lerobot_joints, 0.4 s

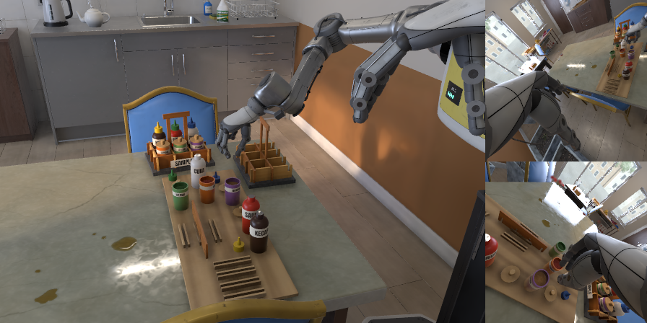R joints 46 71 -78 115 20 -48 73, 621 -317 185, 8 -9 -99, 98 19 6, 17, tips 16 34 135, 26 67 135, 7 67 135, -11 44 71. L joints 21 86 26 130 103 -93 25, 454 399 590, 0 0 -100, -91 42 0, 104, tips 9 10 133, 25 -112 135, 7 -113 135, -11 -113 131. Torso joints 836. Base. Camera 694 829 763, -8 -88 -47, -100 8 1
{"right_j1.pos": 46.1, "right_j2.pos": 70.8, "right_j3.pos": -77.5, "right_j4.pos": 114.9, "right_j5.pos": 19.9, "right_j6.pos": -48.5, "right_j7.pos": 72.6, "right_grip.pos": 16, "right_thumb_x.pos": 15.8, "right_thumb_y.pos": 34.2, "right_thumb_z.pos": 134.6, "right_index_x.pos": 25.9, "right_index_y.pos": 66.8, "right_index_z.pos": 135.3, "right_middle_x.pos": 7.1, "right_middle_y.pos": 67.1, "right_middle_z.pos": 135.3, "right_ring_x.pos": -10.8, "right_ring_y.pos": 43.6, "right_ring_z.pos": 71.1, "left_j1.pos": 21.0, "left_j2.pos": 86.2, "left_j3.pos": 26.3, "left_j4.pos": 129.8, "left_j5.pos": 103.4, "left_j6.pos": -92.8, "left_j7.pos": 25.4, "left_grip.pos": 100, "left_thumb_x.pos": 8.8, "left_thumb_y.pos": 10.0, "left_thumb_z.pos": 133.1, "left_index_x.pos": 24.9, "left_index_y.pos": -112.4, "left_index_z.pos": 134.9, "left_middle_x.pos": 6.5, "left_middle_y.pos": -112.6, "left_middle_z.pos": 135.3, "left_ring_x.pos": -11.3, "left_ring_y.pos": -113.2, "left_ring_z.pos": 131.3, "t1.pos": 836.0, "forward.pos": 0.0, "left.pos": 0.0, "turn_left.pos": 0.0}

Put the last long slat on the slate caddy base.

{"right_j1.pos": 50.6, "right_j2.pos": 54.7, "right_j3.pos": -79.6, "right_j4.pos": 104.3, "right_j5.pos": 19.0, "right_j6.pos": -56.4, "right_j7.pos": 72.0, "right_grip.pos": 16, "right_thumb_x.pos": 16.2, "right_thumb_y.pos": 34.3, "right_thumb_z.pos": 134.7, "right_index_x.pos": 25.6, "right_index_y.pos": 67.6, "right_index_z.pos": 135.2, "right_middle_x.pos": 7.1, "right_middle_y.pos": 67.9, "right_middle_z.pos": 135.1, "right_ring_x.pos": -10.8, "right_ring_y.pos": 43.2, "right_ring_z.pos": 70.5, "left_j1.pos": 20.9, "left_j2.pos": 86.1, "left_j3.pos": 26.5, "left_j4.pos": 129.8, "left_j5.pos": 103.4, "left_j6.pos": -92.9, "left_j7.pos": 25.4, "left_grip.pos": 100, "left_thumb_x.pos": 8.8, "left_thumb_y.pos": 9.9, "left_thumb_z.pos": 133.1, "left_index_x.pos": 24.9, "left_index_y.pos": -112.5, "left_index_z.pos": 134.8, "left_middle_x.pos": 6.5, "left_middle_y.pos": -112.6, "left_middle_z.pos": 135.3, "left_ring_x.pos": -11.3, "left_ring_y.pos": -113.2, "left_ring_z.pos": 131.3, "t1.pos": 836.0, "forward.pos": 0.0, "left.pos": -0.1, "turn_left.pos": 0.0}
